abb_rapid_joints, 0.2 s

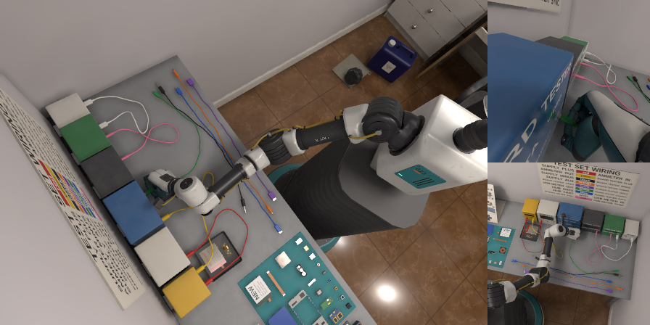R joints 23 35 60 -9 -70 114, 466 -657 21, 39 -16 -90, -38 -92 0, 0, tips 17 35 105, 19 57 108, 7 44 68, -10 40 60, -21 39 55. Torso joints 334. Base. Camera 591 -435 1118, -35 0 -94, -51 84 18
MoveAbsJ [22.9,35.3,60.1,-9.5,-70.2,113.6], vmax, fine, tool0;
g_MoveTo 0.0;
Set_thumb [17.3,35.2,105.4];
Set_index [18.5,56.6,107.6];
Set_middle [6.8,43.6,67.7];
Set_ring [-9.6,40.1,60.1];
Set_little [-20.9,39.4,54.9];
Set_torso [334.5];
Set_base [0.0,0.0,0.0];

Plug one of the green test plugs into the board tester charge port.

MoveAbsJ [22.9,35.4,60.2,-9.4,-70.3,113.5], vmax, fine, tool0;
g_MoveTo 0.6;
Set_thumb [19.5,51.6,96.3];
Set_index [22.0,40.6,97.4];
Set_middle [6.8,43.6,65.2];
Set_ring [-9.6,40.7,57.5];
Set_little [-20.7,39.3,54.1];
Set_base [0.1,0.0,0.0];
